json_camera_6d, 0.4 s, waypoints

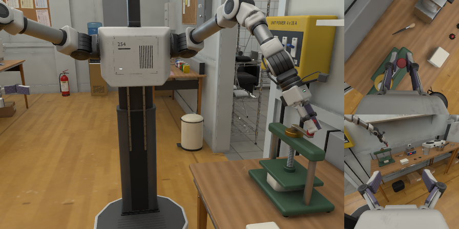R -445 -52 848, 97 14 -21, -25 38 -89, 96. L 430 37 894, 41 90 -15, -72 22 -66, 21. Camera 594, 0 -95 -30
{"right": {"position": [-0.445, -0.052, 0.848], "rotation": [0.047, -0.914, -0.403, -0.247, 0.381, -0.891], "gripper": 0.096}, "left": {"position": [0.430, 0.037, 0.894], "rotation": [0.560, -0.382, -0.735, -0.720, 0.215, -0.660], "gripper": 0.021}}

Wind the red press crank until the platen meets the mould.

{"right": {"position": [-0.444, -0.053, 0.848], "rotation": [0.047, -0.914, -0.402, -0.247, 0.379, -0.892], "gripper": 0.096}, "left": {"position": [0.427, 0.036, 0.896], "rotation": [0.569, -0.374, -0.732, -0.718, 0.208, -0.664], "gripper": 0.046}}
